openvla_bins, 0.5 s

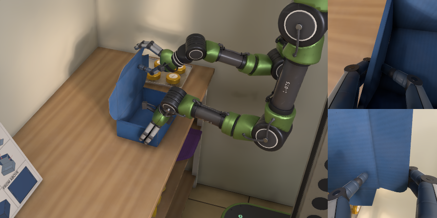R -90 -199 1715, -93 -16 33, -6 -83 -56, 68, tips 0 -41 145, 12 45 147, -12 44 146. L -69 106 1674, -53 73 43, 20 -39 90, 2, tips 0 4 138, 12 -14 148, -12 -15 148. Base. Camera 1094, 4 -81 -59

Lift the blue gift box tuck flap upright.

142 149 137 158 84 192 112 128 131 128 128 126 128 128 127 127 128 128 128 128 128 128 0 128 128 128 128 128 128 128 128 128 128 128 128
